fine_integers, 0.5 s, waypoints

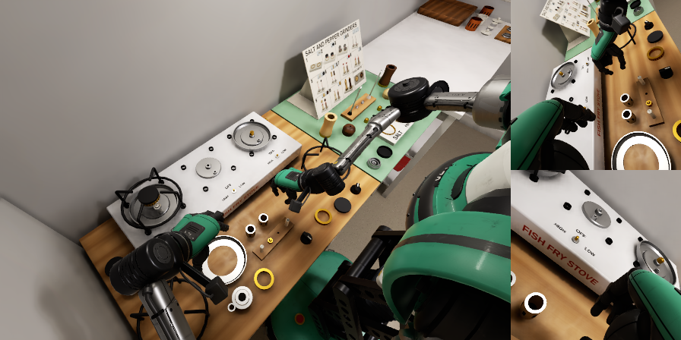R 368 42 101, 1 0 -100, 100 3 1, 14, tips 15 26 125, 15 68 125, 7 44 74, -10 40 66, -21 39 60. L 347 324 244, 0 0 -100, -35 94 0, 96, tips 15 12 123, 21 -106 124, 4 -106 125, -13 -107 122, -28 -104 102. Base. Camera 157 390 790, 40 -43 -81, -71 -71 2
36799,4224,10092,21816,22576,124,1442,1478,2618,12451,1544,6764,12540,659,4355,7447,-952,4038,6562,-2103,3894,5952,34671,32369,24392,-5582,30914,3,9600,1505,1202,12308,2111,-10566,12423,396,-10621,12530,-1255,-10689,12155,-2815,-10440,10220,0,0,0

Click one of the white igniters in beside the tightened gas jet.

31665,6641,9327,21855,22492,4,1420,1492,2610,12450,1535,6779,12539,654,4357,7413,-954,4027,6525,-2081,3887,5956,34654,32376,24350,-5584,30912,1,9600,1504,1198,12309,2111,-10566,12424,396,-10620,12530,-1255,-10690,12154,-2815,-10438,10221,-7,9,3
